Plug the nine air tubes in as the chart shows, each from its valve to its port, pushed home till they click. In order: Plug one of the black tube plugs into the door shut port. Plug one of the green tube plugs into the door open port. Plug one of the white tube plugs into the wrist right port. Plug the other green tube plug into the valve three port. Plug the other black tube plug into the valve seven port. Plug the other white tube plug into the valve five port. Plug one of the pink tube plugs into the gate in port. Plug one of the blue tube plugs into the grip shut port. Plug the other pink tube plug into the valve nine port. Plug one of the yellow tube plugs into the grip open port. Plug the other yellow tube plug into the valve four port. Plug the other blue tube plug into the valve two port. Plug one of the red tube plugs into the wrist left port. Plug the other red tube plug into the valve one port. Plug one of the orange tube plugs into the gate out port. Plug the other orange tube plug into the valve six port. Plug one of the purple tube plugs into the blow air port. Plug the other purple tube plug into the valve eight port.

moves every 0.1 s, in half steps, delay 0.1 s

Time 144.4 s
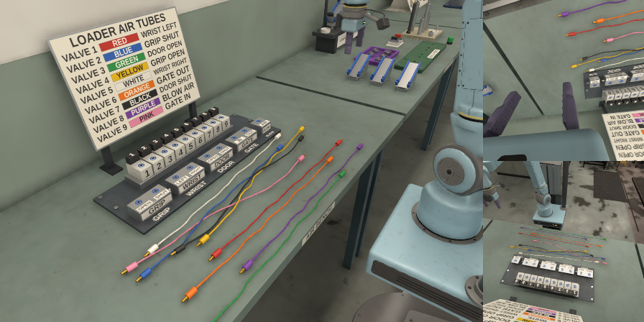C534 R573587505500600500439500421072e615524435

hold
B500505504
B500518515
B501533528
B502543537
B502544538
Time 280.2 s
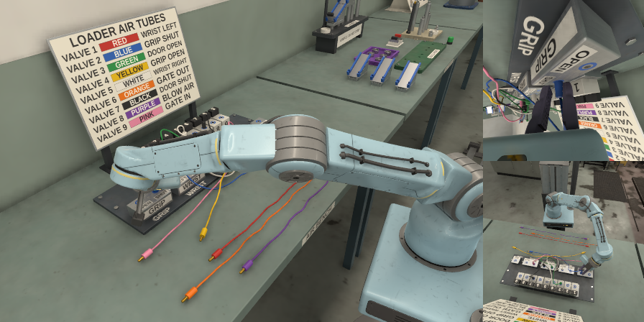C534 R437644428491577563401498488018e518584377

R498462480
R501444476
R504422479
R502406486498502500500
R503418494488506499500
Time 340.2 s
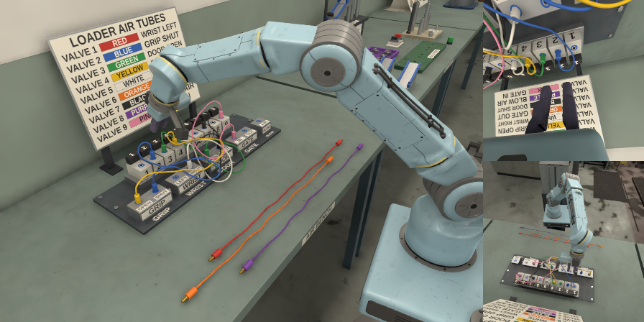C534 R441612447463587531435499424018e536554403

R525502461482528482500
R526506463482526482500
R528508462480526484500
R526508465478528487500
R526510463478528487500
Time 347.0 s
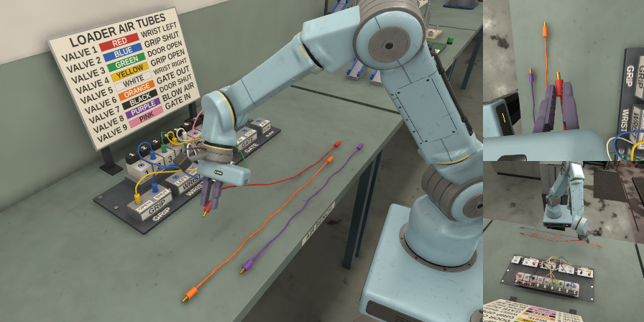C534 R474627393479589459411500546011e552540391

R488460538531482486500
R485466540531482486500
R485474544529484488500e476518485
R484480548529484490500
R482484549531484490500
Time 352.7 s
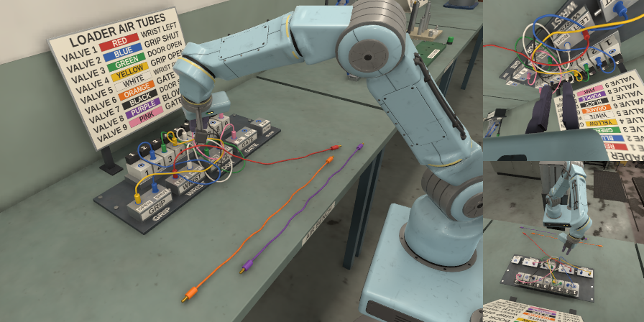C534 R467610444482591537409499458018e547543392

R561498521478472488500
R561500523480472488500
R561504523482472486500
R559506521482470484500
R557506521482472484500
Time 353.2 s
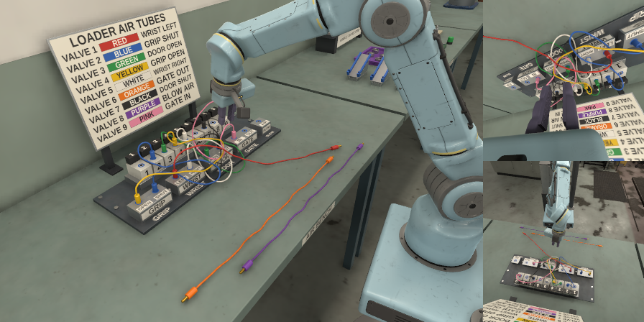C534 R484610450487598515424500435018e559535405

R557506521482472484500
R557508521484472482500
R557510521486472482500
R557512521485470480500
R557510521487472479500
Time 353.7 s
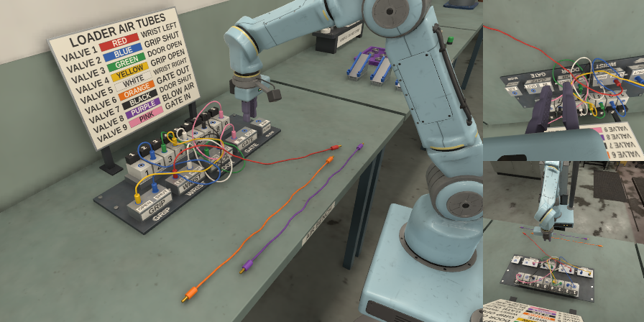C534 R499612456500600500442500419018e564534413

R555512520489472479500
R555514520489472479500
R555516522491472479500
R555516522493472477500
R555518520493472477500
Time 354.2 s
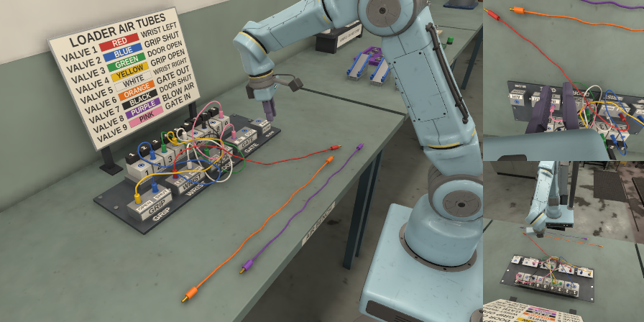C534 R516616462523597492469500405018e564535419

R555518520495472476500
R557518521497472476500
R555522520497472476500
R555524522499472478500
R557524521499472478500
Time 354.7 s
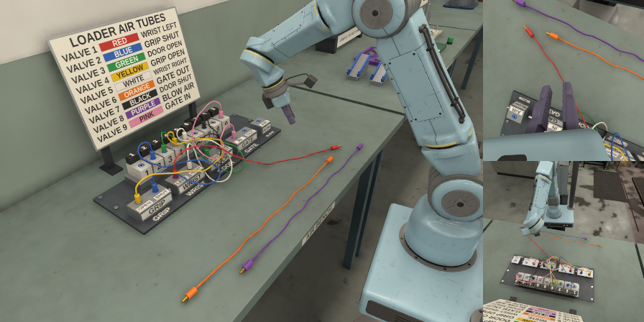C534 R530621468544590497493500400018e562537422

R557526521501472476500
R557532521503472475500
R557534519505472477500
R557536521505472477500
R557542521505472477500
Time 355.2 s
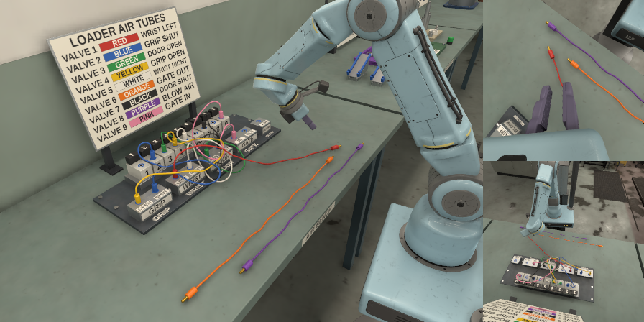C534 R548630474563577515523500403018e561538423

R553546520508472479500
R547546519508474481500
R536544516508480485500
R526536513507486489500
R517526508
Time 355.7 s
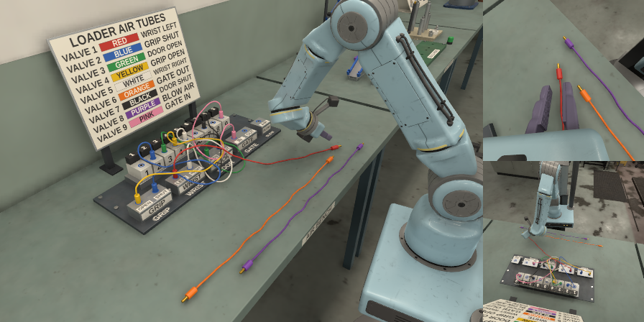C534 R560643480569563534544500410018e554543424

R509516505
R502508504500500500500
hold
hold
hold
R509506505
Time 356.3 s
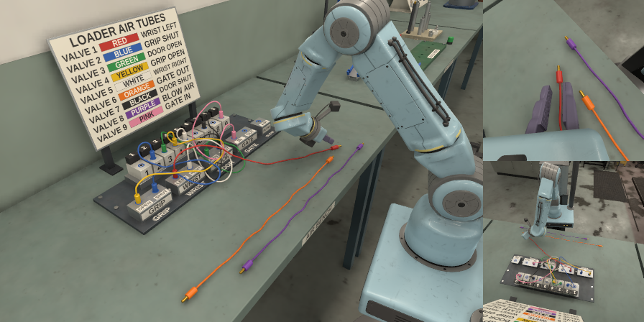C534 R562646481570562536546500411018e551545426

R518514512500502500500
R524526517500506500500
R526536517500506500500
R520534512500504500500
R511526507
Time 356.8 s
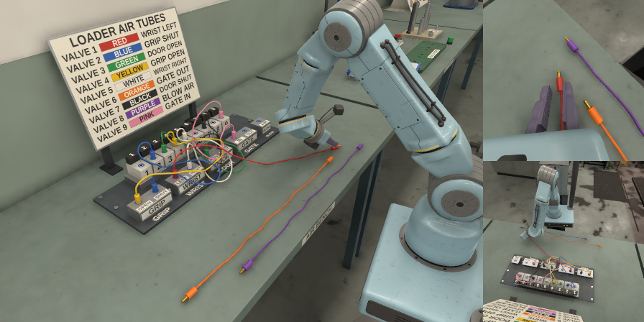C534 R566650484571562534543500410018e549549430

R504518502
R500510500
R500504500
R500502500
hold
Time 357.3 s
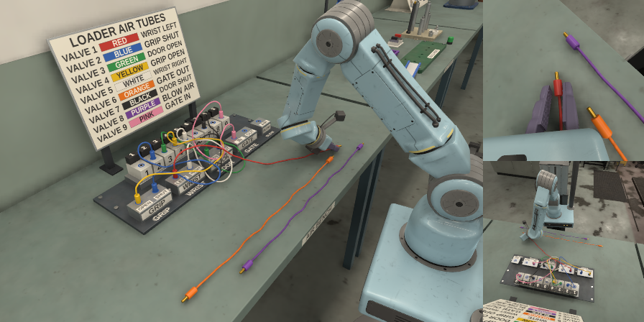C534 R568656485571562533542500409018e547552433

hold
R498500500500500500482
hold
R500500500
hold
hold
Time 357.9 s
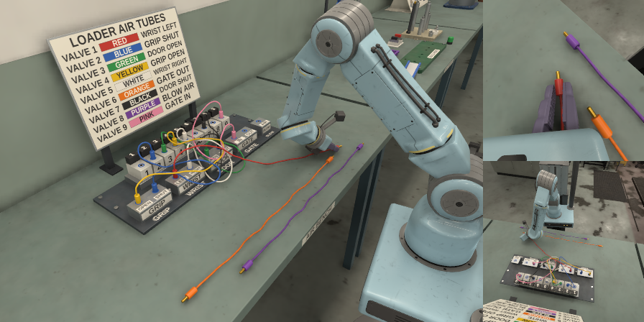C534 R568656485571562533542500409012e547552433

hold
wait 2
R498488500
R496472498500500502500
R487454493497504506500
R479440490493508511500
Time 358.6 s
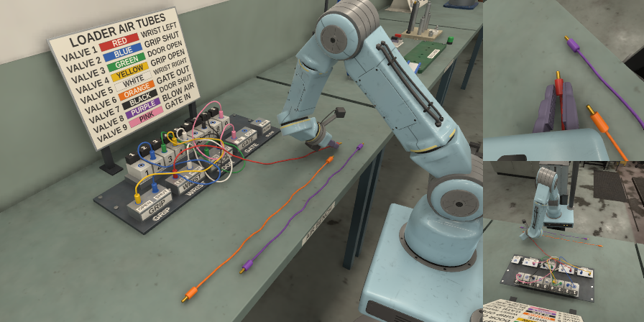C534 R567652484570563533542500409011e549549431

R466428486494510517500
R452420484492512521500
R443420481491516523500
R437426479491516523500
R431432476491516525500
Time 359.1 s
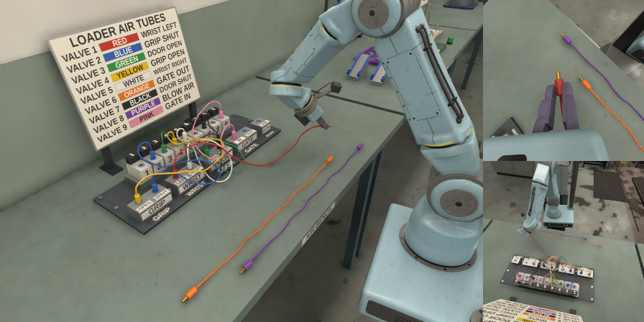C534 R555631480560577520531501405011e563537425

R426438473493516525500
R418444472493518527500
R414452470493518529500
R410460471496518531500
R408466469496518531500
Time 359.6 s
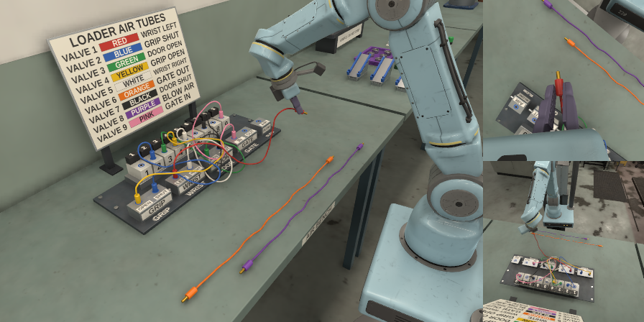C534 R533615472541591507516500401011e569533421

R405474467498518531500
R406482471498518531500
R406486469500518530500
R406490469502518530500
R405492467502518532500
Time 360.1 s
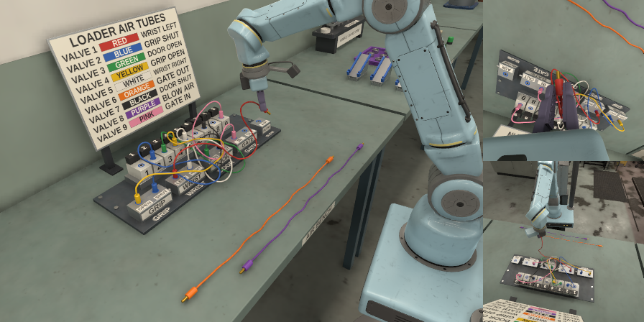C534 R507609463514599500498500400011e566534419

R404494469502518532500
R404496469504518532500
R401498468506518532500
R402500470508518529500
R402504472508518529500
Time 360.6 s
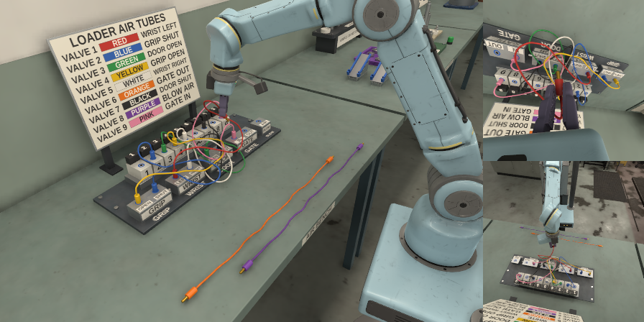C534 R480607454485599503481500402011e560537417

R398508472508520531500
R400508474510518529500
R397512478509518527500e448532470
R397518480511516527500
R400526488511516525500
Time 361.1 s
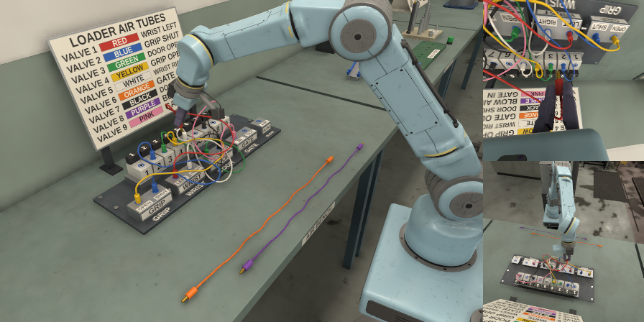C534 R452609446461591515465500406011e549543411

R403534500511516525500
R413550511513514523500
R425562513510512519500
R445568515508508513500
R465568514
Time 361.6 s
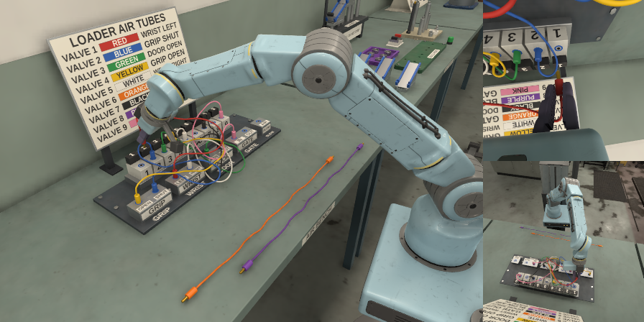C534 R430619446447580527454500411011e532558406

R483552510
R493538507
R496522502
hold
R500504502
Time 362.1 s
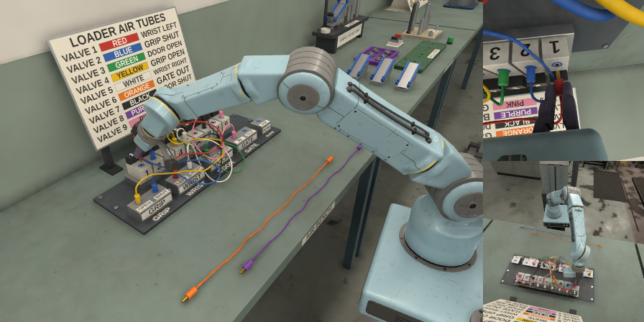C534 R425632448446579530452500412011e526566407

hold
hold
hold
R500504498500502502500
R500508498
R500514500
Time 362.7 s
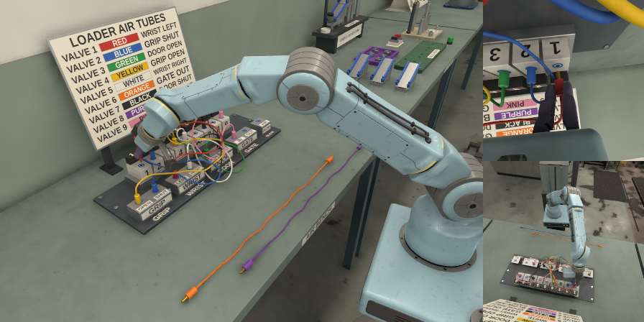C534 R425632448445578530452500412011e526566406

R500516502
R500522500
R500526500
R502536500
R502538500
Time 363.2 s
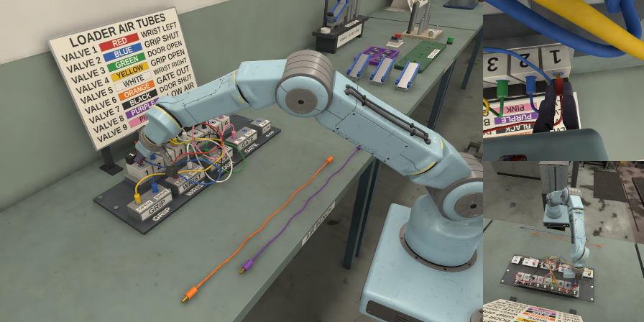C534 R425636448444577531452500412011e525567406

R502536500
R502528500
hold
hold
hold
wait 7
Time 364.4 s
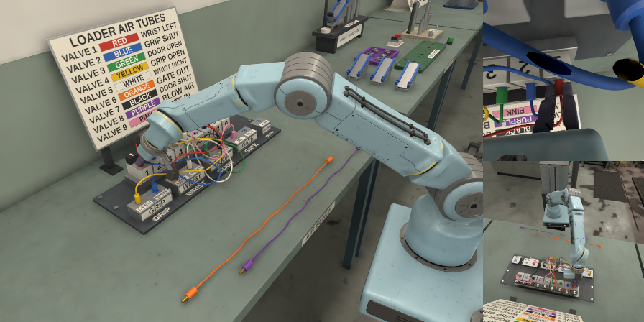C534 R425638448443576531452500412011e525568406

hold
hold
hold
hold
hold
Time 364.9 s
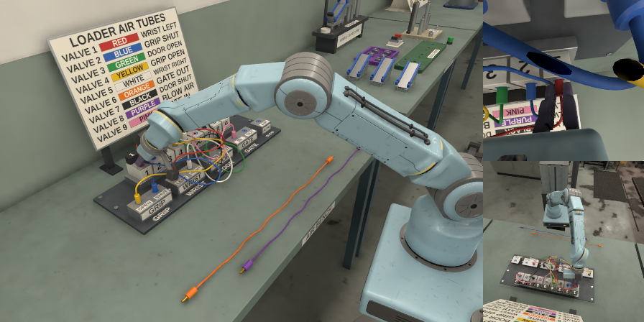C534 R425638448443576531452500412011e525568406

hold
hold
hold
hold
hold
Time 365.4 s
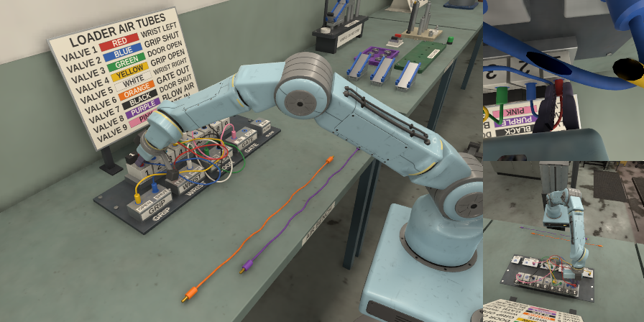C534 R425638448443576531452500412011e525568406

R502526498
R502516498498500498500
R500506498500502500510
R500504500500502500507
hold
hold
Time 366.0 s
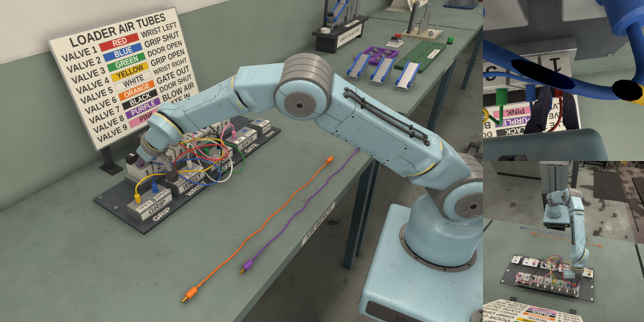C534 R425639448443576532451500413019e525568405

R502498498
R503492494
R507480491
R515462488
R521444487500498498500
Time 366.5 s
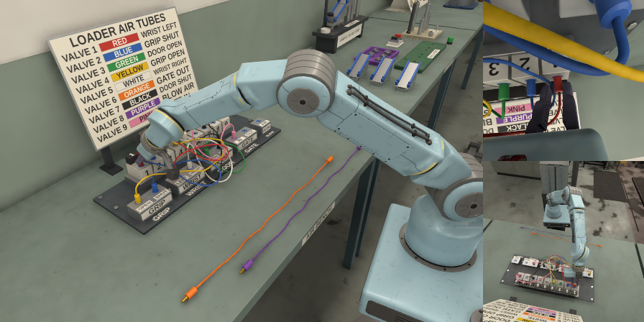C534 R426636447443576532451500413018e526566404

R521420489498496496500
R524410495495494493500
R545420503492486485500
R569444506489478479500
R584470510489476475500
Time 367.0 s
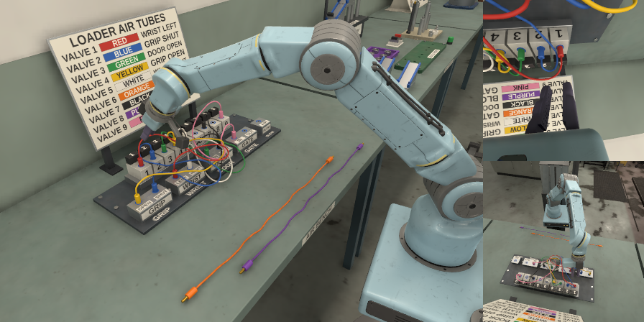C534 R435615445448582524459500409018e536554406

R586486510491476473500
R586498510491476473500
R586502510493474473500
R582504510492474471500
R578508511494476470500
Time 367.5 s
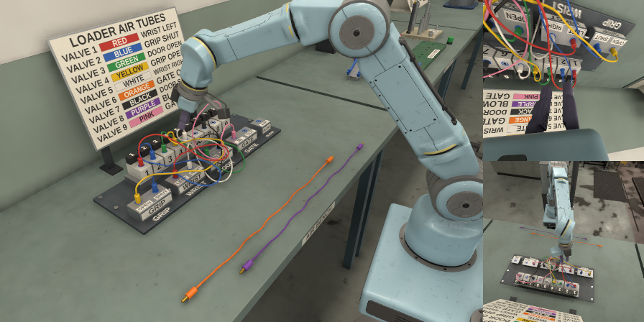C534 R459612448466594507481500402018e550543415

R578510511497476472500
R578512509497476472500
R578512509498476470500
R576514509500476470500
R574516509503476471500
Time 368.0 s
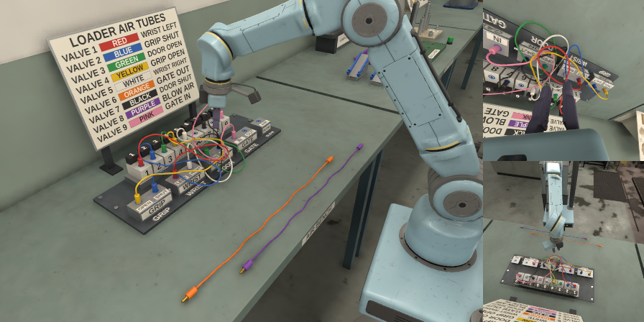C534 R478614451489599500502500400018e556540419

R574516511503474471500
R572516509505476471500
R572518509507476471500
R572518509507476471500
R572518509507476473500
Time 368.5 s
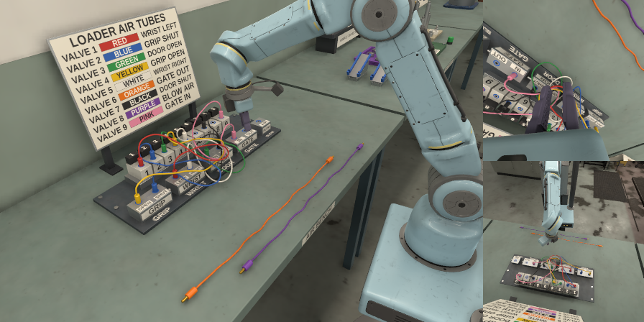C534 R500618454517598505527501404018e560537418

R573522507509476473500
R574522509511476474500
R574522509513476474500
R576522509515476474500
R573526507515476476500
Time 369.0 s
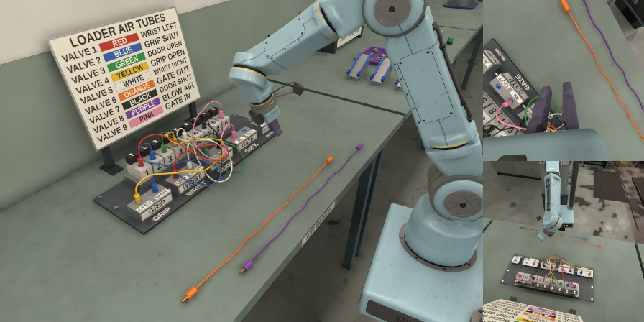C534 R521624457538590521548501412018e564535415

R576528509515476476500
R576530509515476476500
R575534507517476478500
R577540507520476479500
R577544507520476479500
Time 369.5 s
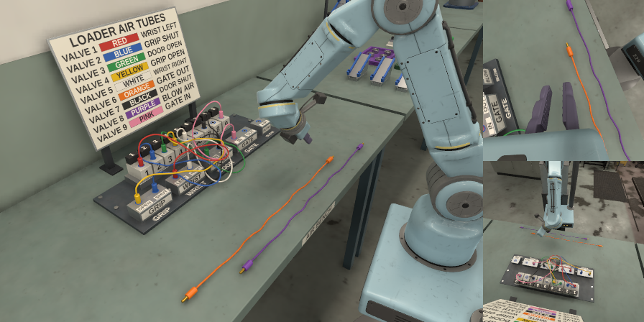C534 R542632459548575545567501426018e566533412

R567546508518478484500
R554544510514482486500
R535536508509490491500
R519528508505494495500e470518500
R509518505e480512498
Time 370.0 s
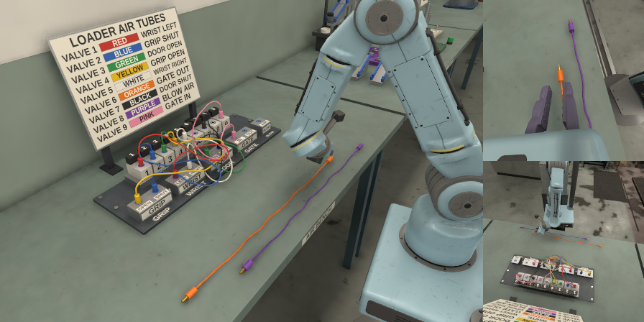C534 R557644461549562561578500438018e559536411

R502508502e490506499
R500502502
hold
hold
hold
R505506507
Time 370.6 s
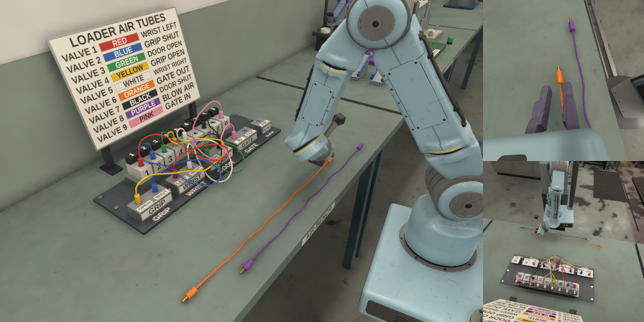C534 R557646462548562562579500438018e556538411

R510516517500502500500
R515528524500504500500
R517534528
R515534520498502500500
R507528509
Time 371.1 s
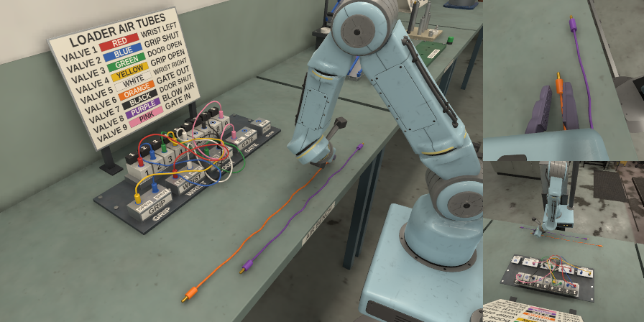C534 R561652468550562561577500437018e552542415

R500518502
R500510500
R500504500
R500502500
hold
R500500500500500500481
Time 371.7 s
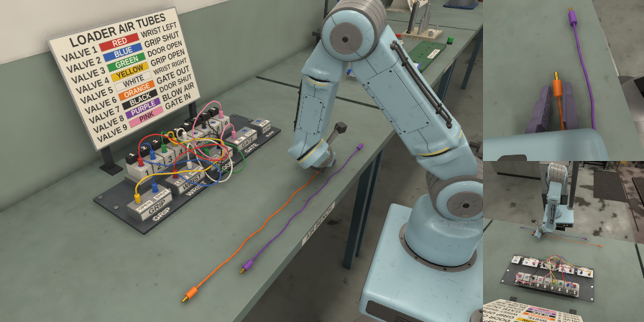C534 R561656468550562560577500436018e548545417

hold
hold
hold
hold
hold
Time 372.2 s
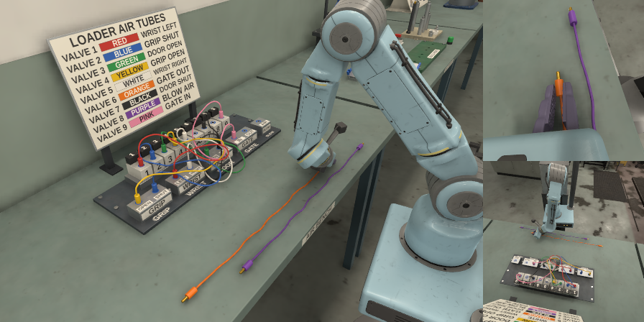C534 R561656468550562560577500436011e548545417

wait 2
R500488500
R498472500498502502500
R496458500493506507500
R492448503485510512500
R487436506480514519500
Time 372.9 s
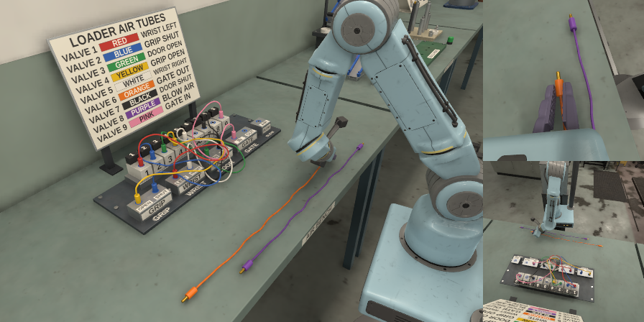C534 R561650468549565558576500435011e554540416

R483432506477516523500
R479434509477516523500
R475438511479516523500
R471442512479516525500
R471446512479514525500
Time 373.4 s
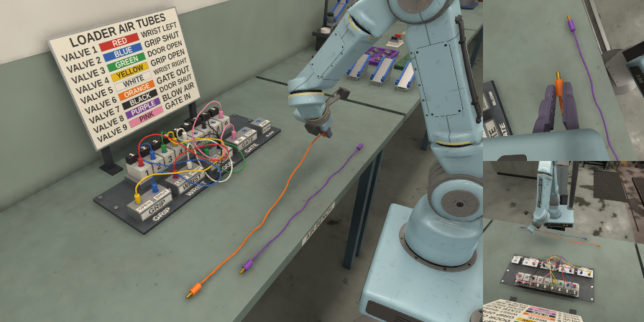C534 R555632471541584536566500425011e577529416

R466450516481514524500
R462456517481516524500
R458462517483516526500
R454468520483516528500
R452474522483516528500
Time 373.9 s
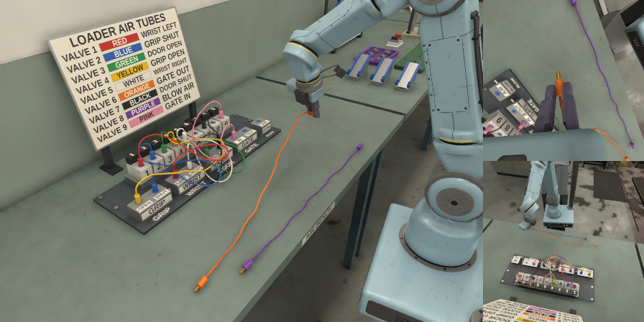C534 R545619475523596515554500416011e583527417

R449480524483516528500
R448486522485516528500
R446490523487516528500
R445494525487516530500
R445498527488516532500
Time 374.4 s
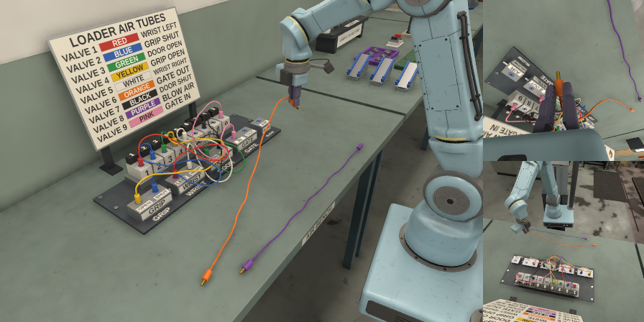C534 R531614481498600498541499409011e581530424

R445504527490516531500
R443508527492516531500
R443514529492516531500
R445518531492516531500
R446528533494516531500
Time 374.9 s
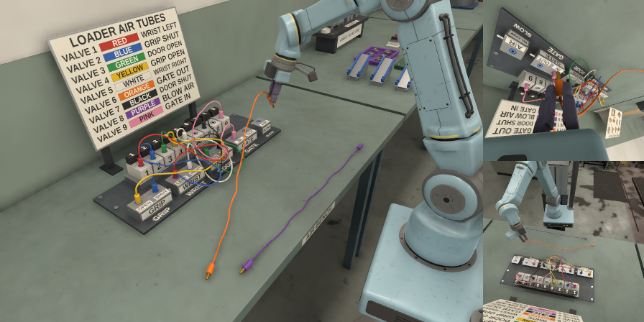C534 R515615488468594491527500404011e579534434

R446534535494516531500
R448546535494516533500
R455556532496514531500
R467564526498510520500
R476562519
